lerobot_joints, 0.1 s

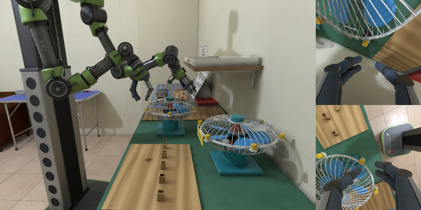R joints -32 1 120 -25 -88 -147, 457 -39 205, 1 0 -100, -99 12 -1, 30, tips 0 -24 146, 12 23 147, -12 23 146. L joints -15 24 86 -41 -105 -46, 681 159 207, 57 6 -82, -42 88 -23, 30, tips 0 24 146, 12 -23 147, -12 -23 147. Torso joints 713. Base. Camera 764 -911 407, -24 94 -25, 97 24 -3
{"right_j1.pos": -32.5, "right_j2.pos": 1.3, "right_j3.pos": 120.5, "right_j4.pos": -24.6, "right_j5.pos": -88.4, "right_j6.pos": -147.4, "right_grip.pos": 24, "right_thumb_x.pos": 0.0, "right_thumb_y.pos": -24.4, "right_thumb_z.pos": 145.9, "right_index_x.pos": 11.5, "right_index_y.pos": 22.8, "right_index_z.pos": 146.9, "right_middle_x.pos": -11.5, "right_middle_y.pos": 22.6, "right_middle_z.pos": 146.2, "left_j1.pos": -15.4, "left_j2.pos": 23.5, "left_j3.pos": 86.4, "left_j4.pos": -41.1, "left_j5.pos": -105.3, "left_j6.pos": -46.3, "left_grip.pos": 24, "left_thumb_x.pos": 0.0, "left_thumb_y.pos": 24.4, "left_thumb_z.pos": 145.8, "left_index_x.pos": 11.5, "left_index_y.pos": -23.1, "left_index_z.pos": 146.6, "left_middle_x.pos": -11.5, "left_middle_y.pos": -23.0, "left_middle_z.pos": 146.8, "t1.pos": 712.6, "forward.pos": 0.0, "left.pos": 0.0, "turn_left.pos": 0.0}

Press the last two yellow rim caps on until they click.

{"right_j1.pos": -32.4, "right_j2.pos": 0.4, "right_j3.pos": 120.0, "right_j4.pos": -23.6, "right_j5.pos": -87.1, "right_j6.pos": -147.8, "right_grip.pos": 24, "right_thumb_x.pos": 0.0, "right_thumb_y.pos": -24.2, "right_thumb_z.pos": 145.9, "right_index_x.pos": 11.5, "right_index_y.pos": 23.1, "right_index_z.pos": 147.2, "right_middle_x.pos": -11.5, "right_middle_y.pos": 21.9, "right_middle_z.pos": 146.3, "left_j1.pos": -15.8, "left_j2.pos": 24.0, "left_j3.pos": 84.0, "left_j4.pos": -43.2, "left_j5.pos": -103.3, "left_j6.pos": -50.3, "left_grip.pos": 25, "left_thumb_x.pos": 0.0, "left_thumb_y.pos": 25.0, "left_thumb_z.pos": 146.7, "left_index_x.pos": 11.5, "left_index_y.pos": -23.4, "left_index_z.pos": 146.7, "left_middle_x.pos": -11.5, "left_middle_y.pos": -23.3, "left_middle_z.pos": 146.9, "t1.pos": 712.6, "forward.pos": -0.1, "left.pos": 0.0, "turn_left.pos": 0.0}
